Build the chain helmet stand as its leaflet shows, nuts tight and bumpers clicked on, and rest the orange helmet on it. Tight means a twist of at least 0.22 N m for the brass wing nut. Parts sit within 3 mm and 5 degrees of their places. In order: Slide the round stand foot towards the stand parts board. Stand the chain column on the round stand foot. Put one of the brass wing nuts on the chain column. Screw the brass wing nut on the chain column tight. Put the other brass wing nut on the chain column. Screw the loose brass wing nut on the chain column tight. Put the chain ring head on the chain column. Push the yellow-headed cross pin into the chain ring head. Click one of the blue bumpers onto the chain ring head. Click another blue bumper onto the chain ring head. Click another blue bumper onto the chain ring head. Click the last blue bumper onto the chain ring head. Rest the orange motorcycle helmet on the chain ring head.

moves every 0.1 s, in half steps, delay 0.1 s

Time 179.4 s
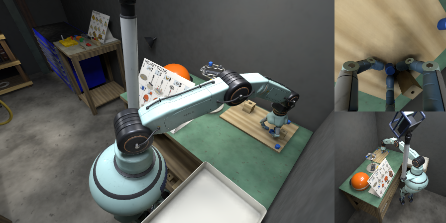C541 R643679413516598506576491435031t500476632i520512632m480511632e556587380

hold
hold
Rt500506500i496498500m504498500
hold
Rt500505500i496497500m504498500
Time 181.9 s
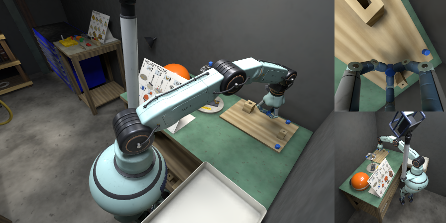C541 R635655432514599508590491456016t500484632i514507630m485508632e550578388

R459424585498466504500
R454426585498464504500
R451432582499464502500
R445434581499464502500
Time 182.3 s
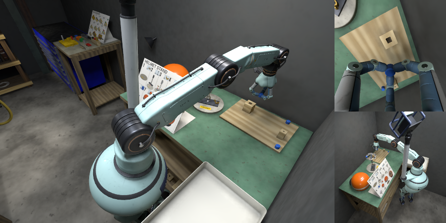C541 R625638450510599510598492482016t500484632i513507631m485508632e546577396

R439434581499462502500
R436440575499462502500
R434444570499464502500
R432448565499464502500e480534544
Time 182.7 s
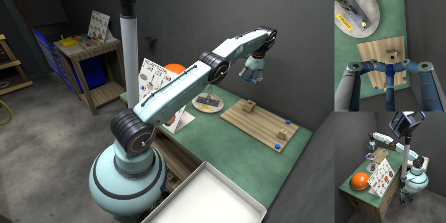C541 R610624467506599512599492511016t500484632i513507631m485508632e540580406

R425454560499464502500e475518539
R416454563499460502500e465480533
R415460558499460502500i481490486m522486479e460462524
R420466553501464503500e466476525
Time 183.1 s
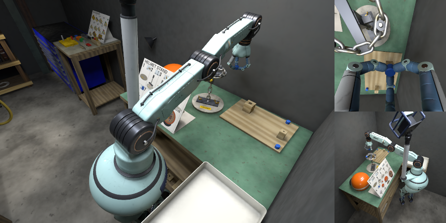C541 R592614480502599512592493539016t500484632i513507631m485508632e533578413

R432480543501468503500e469470517
R445492534499474502500e468452504
R459500522500482500500e477456499
R475506513502488501500e484470498
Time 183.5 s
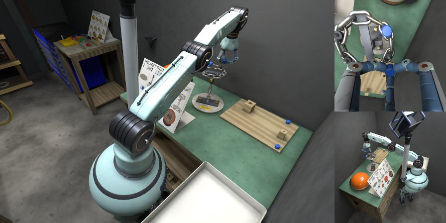C541 R579612488499599512582494557016t500484632i513507631m485508632e526570415

R489510506e493486497
R497506503e497490497
R500506500500500500500e499494497
Re500498500
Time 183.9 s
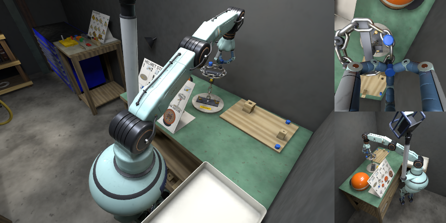C541 R577614489499599512581494559016t500484632i513507631m485508632e525568414

hold
hold
hold
R500504500498500499500
R500506500494500498500t500516488i481491487m522486478
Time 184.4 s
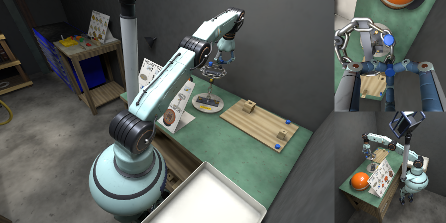C541 R577614488499599512581494559016t500484632i513507631m485508632e525568414

R499508502494500500500
R499510502496500498500
R498512499496500498500
R498510499
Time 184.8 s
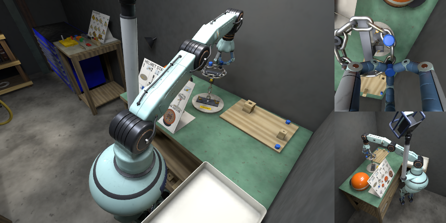C541 R577616489500600508581495559016t500484632i513508631m485508632e525571416

R500514500
R500514500
R500514500
R500516500
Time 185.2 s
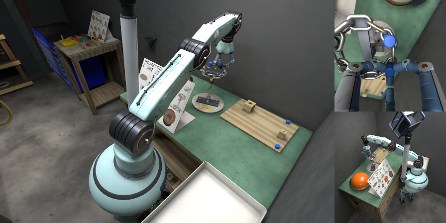C541 R577619488500600508581496559016t500484632i513508631m485508632e525570416

R500516500
R500516500
R499516502
hold
